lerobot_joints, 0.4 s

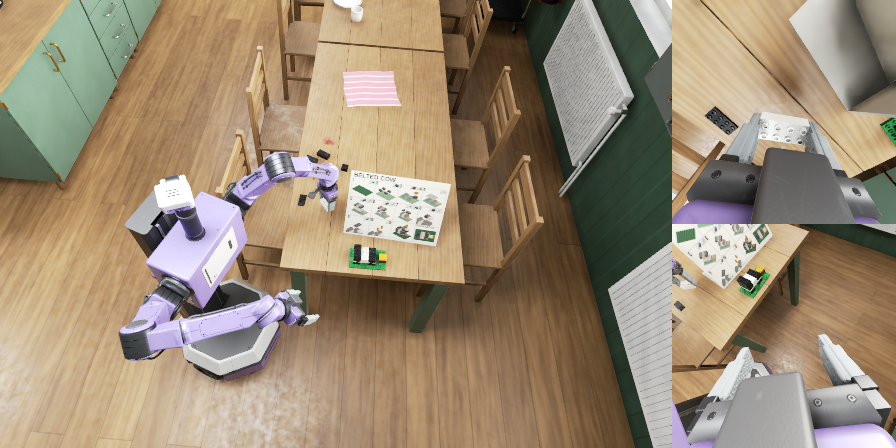R joints 158 37 42 106 -11 -53 -12, 505 -71 1091, 31 57 -76, 88 -48 0, 94. L joints 147 2 -50 120 49 -48 -7, 328 508 838, 1 1 -100, 82 -57 0, 62. Torso joints 634. Base. Camera 772 -557 2431, -19 51 -84, 91 40 4
{"right_j1.pos": 157.6, "right_j2.pos": 36.6, "right_j3.pos": 42.1, "right_j4.pos": 105.6, "right_j5.pos": -11.3, "right_j6.pos": -53.4, "right_j7.pos": -11.7, "right_grip.pos": 100, "left_j1.pos": 146.7, "left_j2.pos": 2.2, "left_j3.pos": -49.6, "left_j4.pos": 120.0, "left_j5.pos": 49.5, "left_j6.pos": -48.0, "left_j7.pos": -6.6, "left_grip.pos": 66, "t1.pos": 634.3, "forward.pos": 0.0, "left.pos": 0.0, "turn_left.pos": 0.0}

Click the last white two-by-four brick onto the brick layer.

{"right_j1.pos": 157.6, "right_j2.pos": 36.6, "right_j3.pos": 42.1, "right_j4.pos": 105.6, "right_j5.pos": -11.3, "right_j6.pos": -53.4, "right_j7.pos": -11.7, "right_grip.pos": 100, "left_j1.pos": 148.8, "left_j2.pos": -9.8, "left_j3.pos": -34.6, "left_j4.pos": 120.1, "left_j5.pos": 50.4, "left_j6.pos": -51.4, "left_j7.pos": -0.1, "left_grip.pos": 56, "t1.pos": 634.2, "forward.pos": 0.1, "left.pos": 0.0, "turn_left.pos": 0.0}
